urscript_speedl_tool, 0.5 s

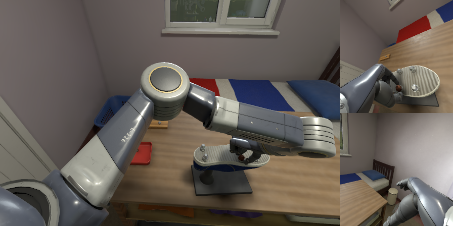R 563 264 -20, 15 79 60, 87 -39 30, 96, tips 15 -12 123, 21 106 124, 4 106 125, -13 107 122, -28 104 102. L 235 443 320, 0 100 0, 45 0 -89, 12, tips 13 -26 124, 16 -63 125, 6 -45 63, -10 -42 57, -22 -41 51. Base. Head 22 39. Camera 637, 0 63 78, 100 0 0

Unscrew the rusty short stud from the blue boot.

speedl(in_tool([0.001, -0.001, 0.000, 0.00, 0.00, 0.00]), a=5) # right
rq_move(0) # right
set_thumb([0.000, 0.000, 0.000]) # right
set_index([0.000, 0.000, 0.000]) # right
set_middle([0.000, 0.000, 0.000]) # right
set_ring([0.000, 0.000, 0.000]) # right
set_little([0.000, 0.000, 0.000]) # right
speedl(in_tool([0.001, 0.001, 0.002, 0.00, 0.00, 2.02]), a=5) # left
rq_move(218) # left
set_thumb([0.002, -0.002, 0.000]) # left
set_index([0.000, 0.000, 0.000]) # left
set_middle([0.000, -0.001, 0.009]) # left
set_ring([0.000, 0.002, 0.011]) # left
set_little([0.001, 0.002, 0.009]) # left
set_base([0.000, 0.000, 0.000])
set_head([0.00, 0.00])
